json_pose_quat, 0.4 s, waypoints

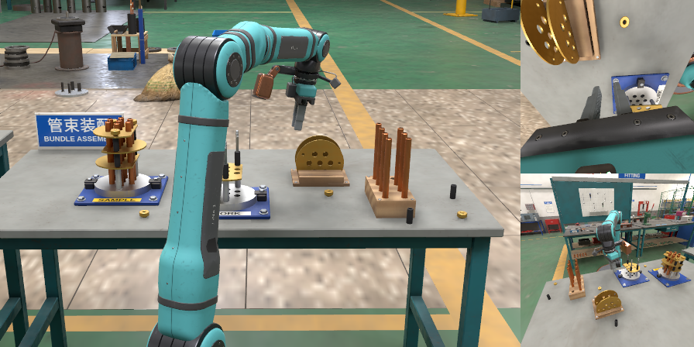R 548 -451 195, 7 14 -99, -98 19 -5, 23. Base. Camera -1176 277 680, 89 -32 -32, -34 -94 0
{"arm": {"position": [0.548, -0.451, 0.195], "rotation": [0.071, -0.637, 0.767, 0.029], "gripper": 0.023}, "base": [0.000, 0.000, 0.000]}

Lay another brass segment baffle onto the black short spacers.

{"arm": {"position": [0.602, -0.582, 0.149], "rotation": [0.168, -0.563, 0.800, 0.124]}}
